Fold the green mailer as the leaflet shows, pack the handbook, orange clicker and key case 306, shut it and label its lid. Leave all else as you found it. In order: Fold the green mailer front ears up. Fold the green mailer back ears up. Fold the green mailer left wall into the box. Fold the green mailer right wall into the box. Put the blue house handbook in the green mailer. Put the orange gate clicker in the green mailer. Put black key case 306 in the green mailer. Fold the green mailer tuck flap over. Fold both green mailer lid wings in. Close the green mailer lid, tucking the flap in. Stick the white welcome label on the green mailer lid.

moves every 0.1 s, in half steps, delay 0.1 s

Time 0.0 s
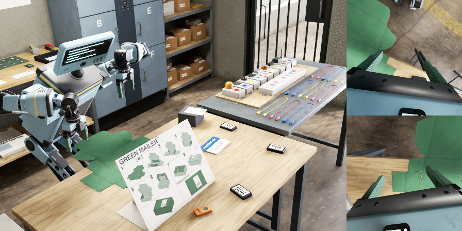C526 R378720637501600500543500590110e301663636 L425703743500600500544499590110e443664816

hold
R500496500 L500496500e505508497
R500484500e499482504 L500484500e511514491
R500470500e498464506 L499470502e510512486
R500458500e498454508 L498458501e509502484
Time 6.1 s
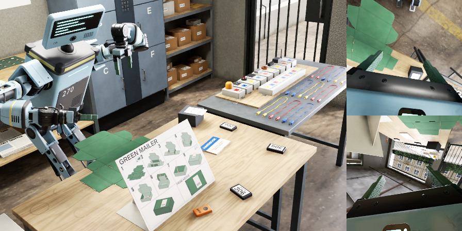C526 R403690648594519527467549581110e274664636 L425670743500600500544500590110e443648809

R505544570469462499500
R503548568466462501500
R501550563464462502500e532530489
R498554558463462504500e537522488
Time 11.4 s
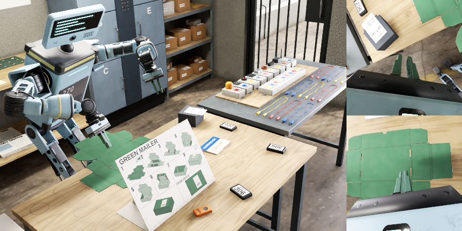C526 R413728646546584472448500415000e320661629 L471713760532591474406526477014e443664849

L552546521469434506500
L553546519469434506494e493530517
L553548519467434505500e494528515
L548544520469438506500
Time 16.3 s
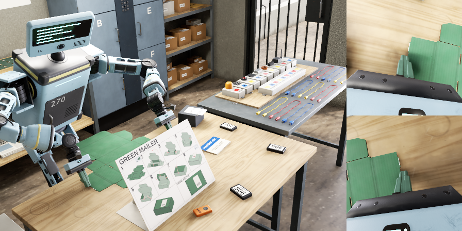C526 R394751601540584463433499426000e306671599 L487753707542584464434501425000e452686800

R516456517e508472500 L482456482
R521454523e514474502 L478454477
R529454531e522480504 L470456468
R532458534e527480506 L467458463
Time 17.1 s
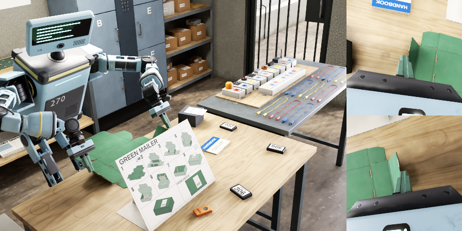C526 R398734606540584463433499426000e308663599 L482737702541584464433500426000e453680797

hold
L502500501
hold
R498500499
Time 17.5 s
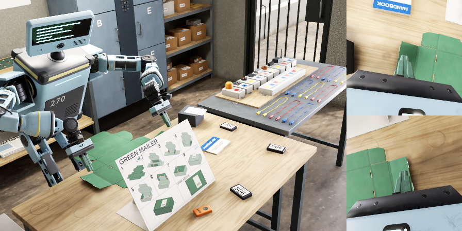C526 R398733606541584463433500426000e307663599 L482736702541584463433500426000e453679798

R521504492 L510504480
R560512478499500498500 L529512442499500498500
R590520468497500497500e575512513 L541520414497500497500
R599524466495500494500e582516517 L544524406497500497500
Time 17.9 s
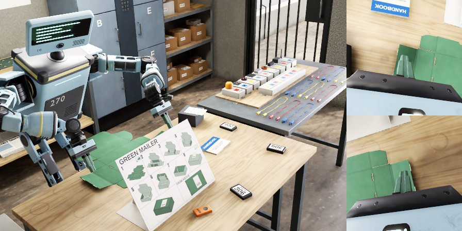C526 R404734604541583463433500426000e312664600 L485737696541583463433500426000e454681792

R589532472e577522520 L541530416497500495500e497518410
R571544477497498497500e566530523 L533542430497500495500e491518423
R553550482 L525550451497500497500e487524442
R528556489 L512560474e487530465
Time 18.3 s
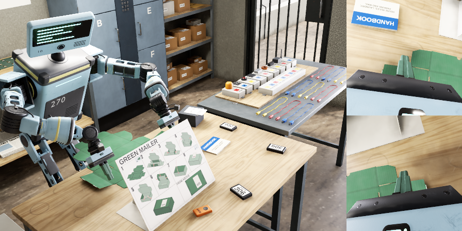C526 R423742597543581461433500425000e329668604 L494744678543581461433500426000e453685773

R512542495499500498500 L507542490
R502530501 L501530498
R498518499 L500518500
hold
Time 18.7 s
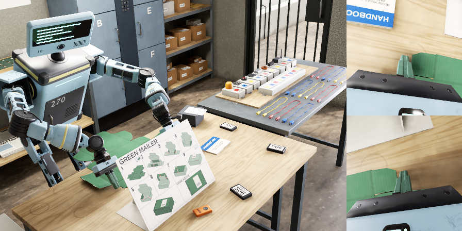C526 R427751596544581461434500425000e333674607 L496754675544581461433500426000e451690768

hold
R503506505 L495506496
R507506510 L492506491
R512504516 L487504488
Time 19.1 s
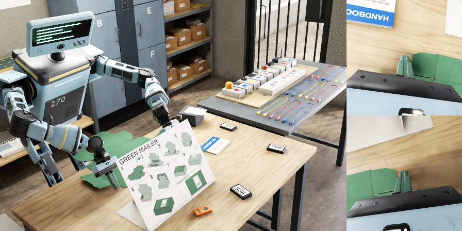C526 R427751596544580460433500425000e333675607 L496754675544581461433500425000e451690768

R515502519 L484502485
R515502519 L485502485
R514502517 L487502486
hold
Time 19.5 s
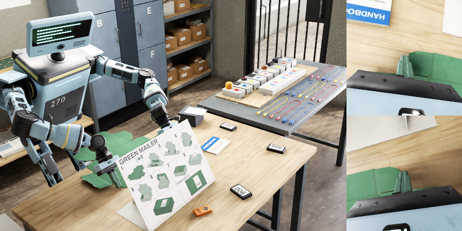C526 R429751599544581460433500426000e336675608 L493754673544581461433501426000e451690766

hold
R508496509 L493496490
R510488509 L493488490
R509478511 L491478489
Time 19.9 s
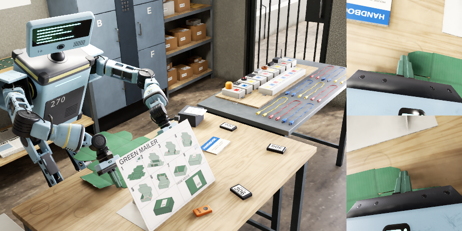C526 R429751599543581460433499426000e336675608 L493754673545581462434501425000e451690766

R509472513 L487472488
R512466518 L484468485
R517462520 L482464482
R522462525e515476506 L478462475
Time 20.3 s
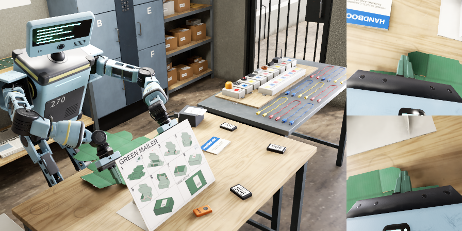C526 R430746600543581460433499426000e336672608 L493748672545581462434502425000e451688766

R521464527 L476464474
R509472511 L489472488
R490484491 L507484510
R476512474 L522512525e504498522
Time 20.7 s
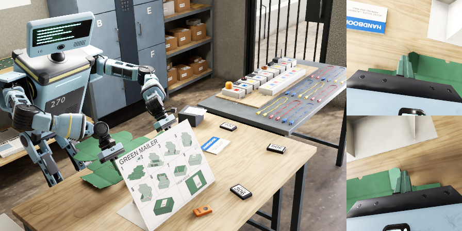C526 R433738603544581460433500426000e337668609 L490741669544581461433501425000e452685765

R474540474 L525540528
R482564482 L518564518
R494566492 L509566507
R505540504 L495540494
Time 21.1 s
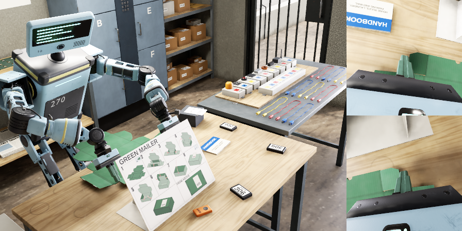C526 R428745598544581461433500425000e333672607 L494748673544581461433500426000e452687768

R509510511 L489510488
R509486511 L490486491
R508474509e508480502 L493472494
R511464513 L489464488
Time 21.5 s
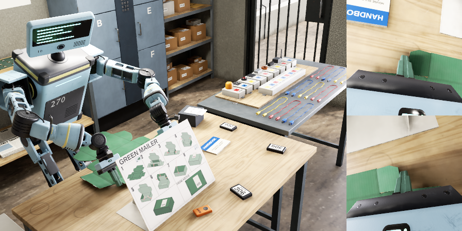C526 R430749599544581461433500425000e335675608 L493752672544581461433500426000e451690766

R516462517 L484462483
R522462523 L480462476
R527468529502500499500 L473470471498500501500
R536482540510500493500 L464482458489500509500e495494480
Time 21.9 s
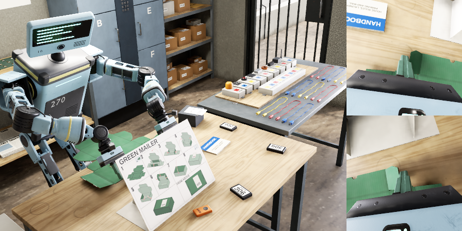C526 R433741603544581461434500425000e338670609 L490744669544581461433500426000e451686764

R545496546519500485500 L458494450482500518500e493504481
R543502546524500480500 L460500451479500523500e493514488
R536504540524500480500 L464506458479500523500e493520494
R533512537524500482500 L467512461479502523500e493524496
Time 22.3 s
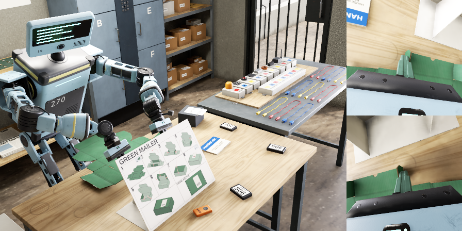C526 R442739612552580471434516426000e341671611 L482741659535580452434484426000e450687761

R533520537523500484500 L467520463479502521500e490526491
R530532534521498485500 L470530466484502518500
R527536529516498488500 L475534472487502515500
R517534520510498493500 L483534480491500510500
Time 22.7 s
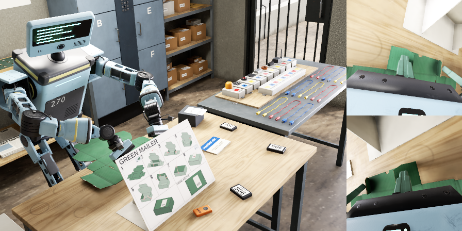C526 R449743620562577485438536431000e342678612 L474745651522577440438464431000e448692759

R509524511506500495500 L489526488494500505500
R505514506 L495514496
L498506499
hold
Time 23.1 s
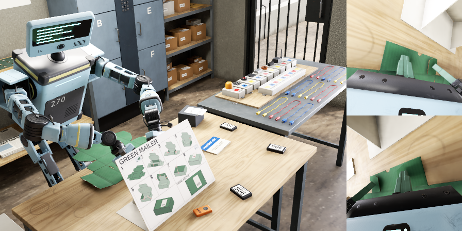C526 R451748623565576489439542433000e344683614 L472751648518575437439458433000e446696757

hold
R495472496489498509500 L506474508509498490500
R488442490477498516500e511444499 L513444518519496478500
R475418485474500518500e502428494 L516420532522496475500
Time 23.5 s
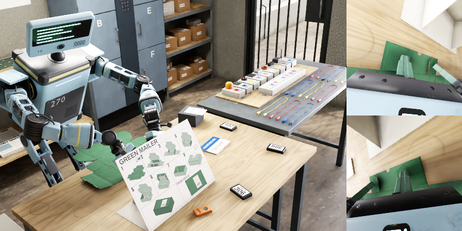C526 R451747623563577487439538431000e344681614 L472749649520577439439461431000e447695757

R459418484477500516500e487432488 L512418545521498479500
R436436490481500515500 L498436564519500485500
R415466505487500515500 L483466582517500490500
R404486514492500514500 L473488592514500494500
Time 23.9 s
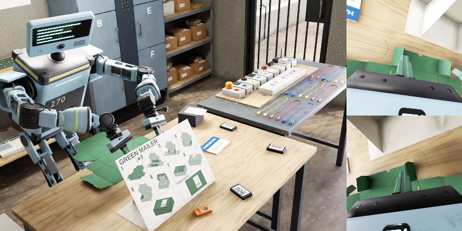C526 R442730620553580473436518426000e341667611 L474733659534580451435482426000e451684762

R401498519494500513500e447480474 L469498595514500496500
R401508519494500513500e450482477 L466510596514500496500e511490572
R401514519497500512500e450490479 L467516594511500497500e506492573
R403524520499500510500e449502481 L467524593509500498500
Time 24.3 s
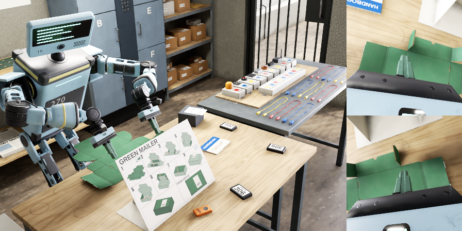C526 R421729624546583468435507425000e330662605 L468732679538583459435493425000e454681778

R405530519500500508500e451508484 L468532591508500500500
R407538519500500508500 L470540591510500503500
R411542520500500508500 L471542585508500502500
R429552521500500506500 L472554567506500502500
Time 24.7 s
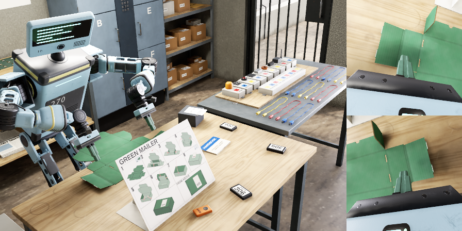C526 R400735628541585467435502424000e319663601 L461738699538585465435498424000e454682794

R451562519499500504500e492532498 L475564545
R473560513e508530502 L483560522502500501500
R489548509e510526503 L491548510
R497534503e508518502 L495534503
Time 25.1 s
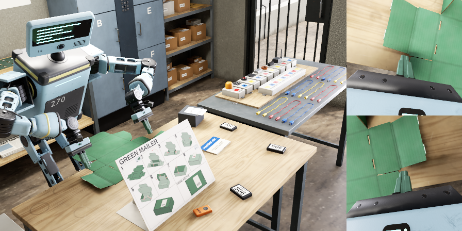C526 R388747632538586467434500424000e315670600 L455750710538586467435500424000e452687802

R499522502 L498522499
R500512500
hold
hold
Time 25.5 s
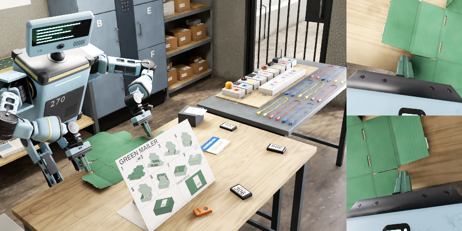C526 R388752632539586467434500425000e316673601 L455754710539586467435500424000e451689802

R505506506 L490510493
R507502510 L481504488
R512502516 L476504483
R515502515 L482504484
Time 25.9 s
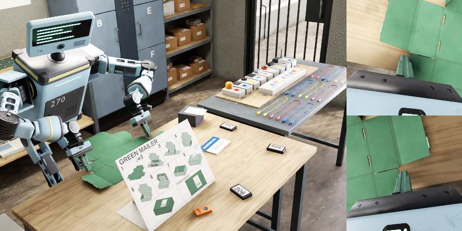C526 R388752633538586466434499425000e317673601 L453754710539586468435501424000e451689800

R510502509 L487504488499502502500
R509500507 L490502491
R509496507 L490496491
R509488507 L490488491
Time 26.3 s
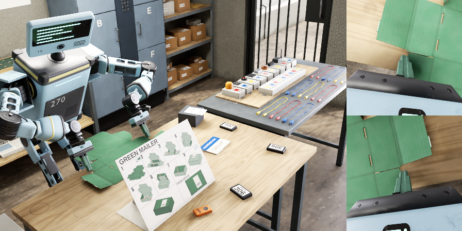C526 R389752634537587466434499425000e319673601 L452754709539586468435502424000e452690799

R510478509 L491478489
R509472511 L489474488e504486493
R515466515 L486468483e506482487
R518462518 L483462480e506482485
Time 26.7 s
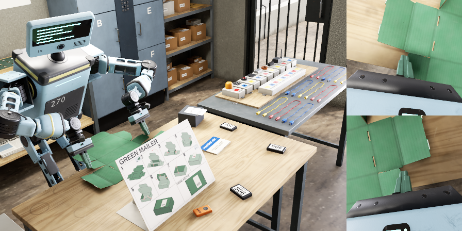C526 R389747634537586466434498425000e319671601 L452749708539586469435502424000e452688798

R522460525 L478460475
R522464525 L476466474
R509470511e500478500 L490474491
R493484490 L507484510
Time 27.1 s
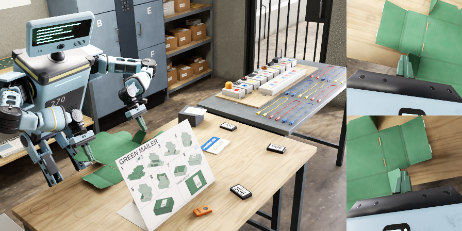C526 R392739638537586466434499425000e322667602 L449741705539586468435501424000e453684795

R478510475 L521510523
R474542474 L523542528
R482562482 L517562520
R496564493e504532501 L507562506
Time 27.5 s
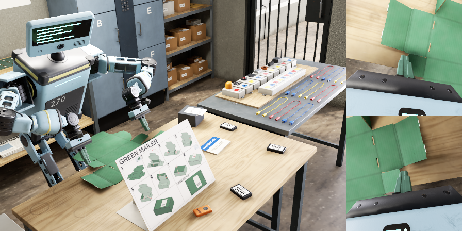C526 R388744633538586467434500425000e316668601 L453746710538587467435500424000e452685800

R503542503 L495542494
R509510511 L491512489
R509486511 L491486489
R508472509 L493472490e506484487
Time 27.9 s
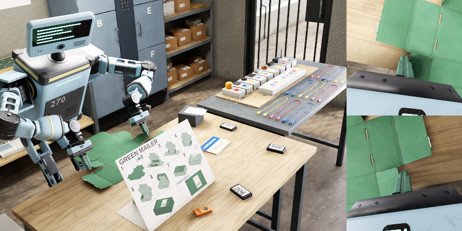C526 R389750634538586467434500424000e318672601 L452752708538587467434500425000e451689799

R511464513 L489464487
R516462517 L484462483
R521464523 L479464477
R527468529502500499500e531480509 L473468469499500502500
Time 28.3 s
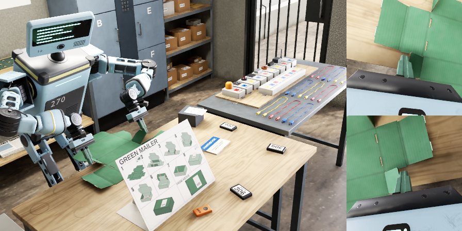C526 R392743637538586467434500424000e320669602 L449745705538587467434500424000e453686796

R536482540511500491500e530492511 L466480459491500510500
R544494548520500483500 L458494450480500517500
R541502547524500482500 L458502452477500522500
R538502542526500481500 L464502458477502522500e496514499
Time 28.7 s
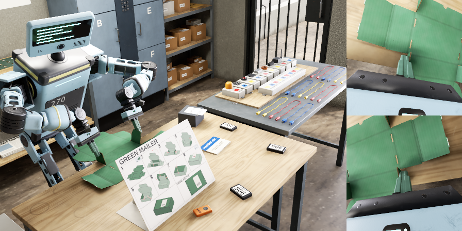C526 R400739646545586476435513425000e326668604 L441741696530586459435487425000e453687790

R535510539526500482500 L467510461477502521500e496516501
R533522537523498484500 L467520461479500521500
R530532534519498485500 L470532466484502518500
R523536528516498488500 L477536472487502515500
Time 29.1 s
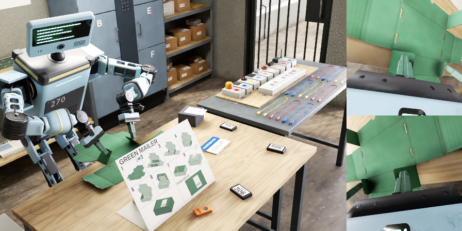C526 R407742655556583492438534429000e326675604 L434744688516583446439466429000e452692789

R515534519510498493500e505528506 L485534481491500510500
R509526511506500495500e505516504 L491526489494500505500
R505514506502500499500 L495514494
hold
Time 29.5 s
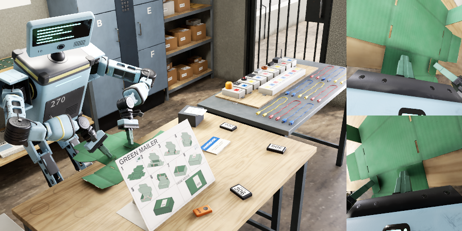C526 R410749658560580497441542431000e327681605 L431751684511580441441458431000e450698789

R499502502
hold
R498498499499500502500 L499496502502500499500
R493470494490498507500 L505468510510498488500
R487438486477496514500 L511436520519494478500e516454473
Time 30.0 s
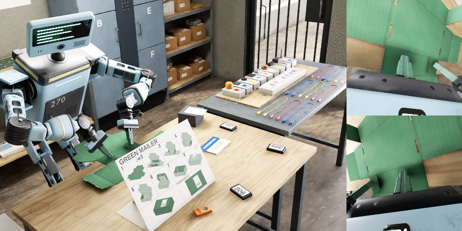C526 R410748658558581497440540431000e327681605 L431750685512581443440460430000e450698788

R478416481472496517500 L511416534525496478500
R478416477474492518519e510416503 L505418547528498483500
R509438476480472517500 L488442557531502492500
R545464475484450518538 L473472559535502502500
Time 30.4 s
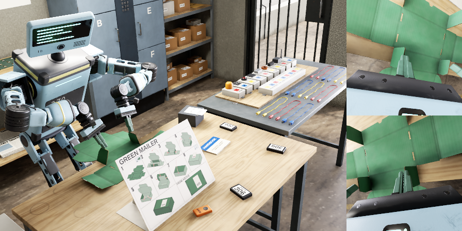C526 R406731654550585484442519421009e330667605 L432733693526587458437482424000e454687784

R565484477488440519500 L467502557538502507500
R573494479491438516528e530480517 L467524551535502508500
R572500481492436514500e541478524 L479548531523502507500
R568500482490438514522 L495566511
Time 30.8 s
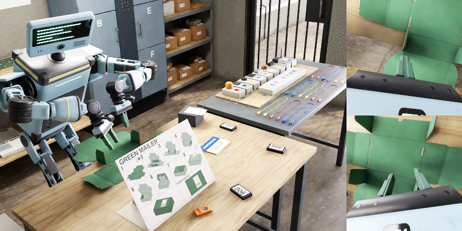C526 R420728649542591497480505402058e334659608 L425735704521596481436499423000e454682780

R566506481490438512500 L501558502504500501500
R561518482493436510500 L502526499
R556528481495434509510 L501504498
R549540481496434507500 Le502492501
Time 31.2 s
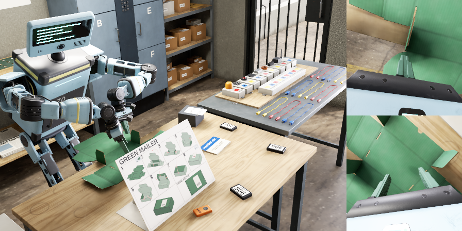C526 R435731645532594508527499404081e345661613 L425744704520597484436500423000e453687780

R543552481499434504507
R538562482499438502500
R534566483499442502500
R522560488498460501500
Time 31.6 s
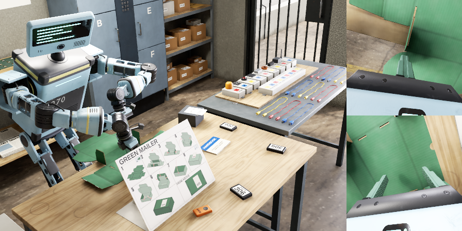C526 R444743642521595521568500427092e355673621 L425744705520597484436500423000e454686780

R508550494498482499500
R501538496
R499530498
R499524498
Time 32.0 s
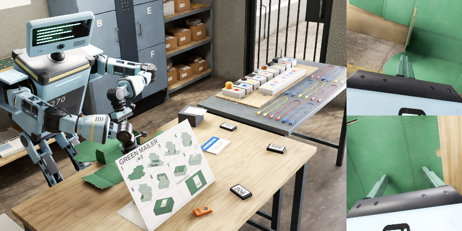C526 R446752641519596523577500437091e360682628 L425744705520597484436500423000e454686780

hold
hold
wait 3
L505500497
L506500495
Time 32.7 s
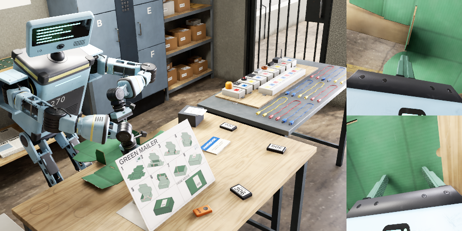C526 R446752641519596523577499437091e360682628 L425744705520597484436500423000e454686780

hold
hold
R499526498 L507502496
R499528498 L515502492
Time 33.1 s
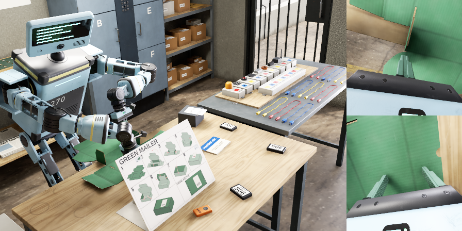C526 R446752641519596523577499437091e360682628 L425744704520597484436500423000e454686780

L515500490499500502500
L516498488
L521484483505500506500
L527470479509500511500
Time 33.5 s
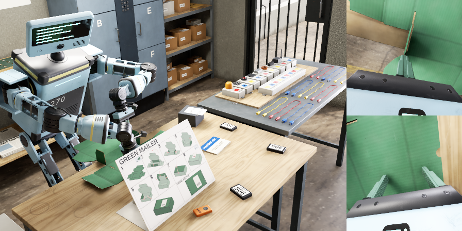C526 R446752641519595523577499437091e360682628 L428743703519597484436500423000e454686780

L533464472511500513500
R498530499 L536468469511500513500
L539476467511500513500
L543480465511500513500
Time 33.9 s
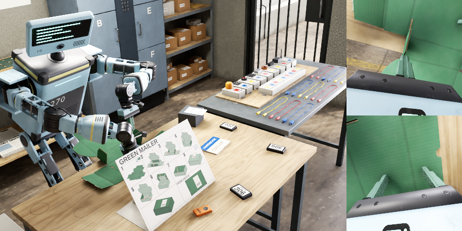C526 R446752640520595522577499436092e360682629 L434736698509599492436500423000e454682775

L544488463511500513500
L545496461511500513500
L544506463511500513500
L546514463511500513500
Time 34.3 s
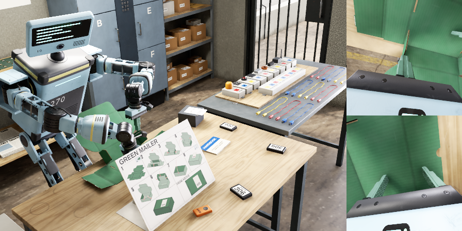C526 R446752640520595522577499436092e360682629 L442733691498600501436500423000e453680767

L543522465511500513500
L535526471511500512500
L513514491505500504500
L488500511497500495500
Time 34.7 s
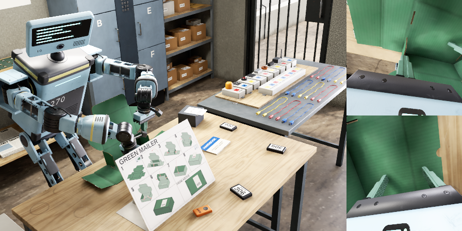C526 R446752640520595523577499436092e360682629 L450735684490599509436500423000e450680756

L477494522492500491500
L474494524491500489500e514490544
L472498523491500489500
L472500523491500489500
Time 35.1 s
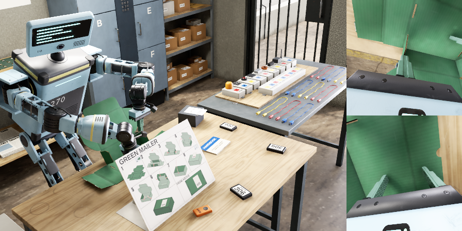C526 R446752640520595522577499436092e360682628 L444733689497600503436500423000e452679763

L474504524493500490500
L474508524493500490500
L475506522492500491500
L477500521493500494500
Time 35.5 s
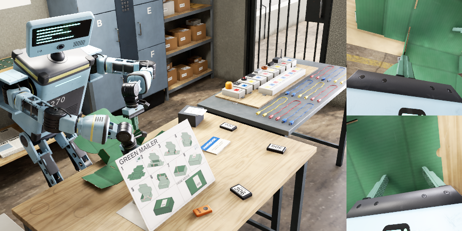C526 R446752640520595522577499436092e360682628 L438733695505600496436500423000e454679770

L483482514497500497500
L490466507
L497472503
hold
